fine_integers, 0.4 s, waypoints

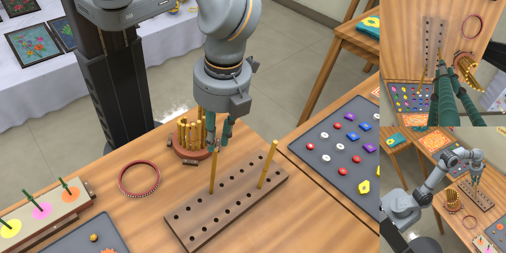R 628 -128 261, 0 0 -100, -71 -70 0, 24. Base. Camera 879 -428 752, -49 44 -75, 67 74 -1
62802,-12814,26087,-28964,12078,57,2380,0,0,0

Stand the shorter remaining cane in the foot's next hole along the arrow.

63415,-13167,24010,-28974,12083,-127,2380,2,6,1
